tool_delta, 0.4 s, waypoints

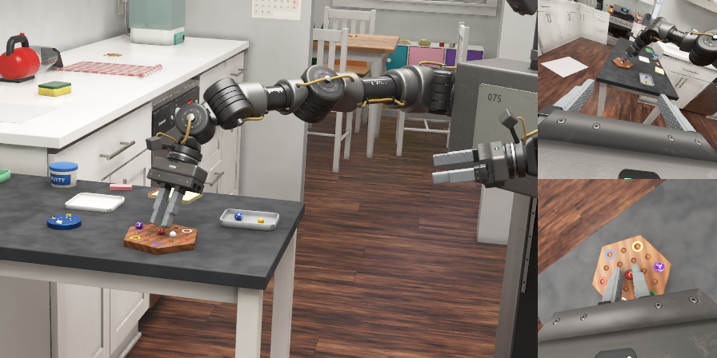R -187 560 1702, -27 87 -42, -84 0 55, 18. L 338 405 1616, -96 22 19, 18 -4 98, 110. Camera 1426, 1 26 96, 100 -5 0

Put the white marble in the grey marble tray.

R492474486 L500500500
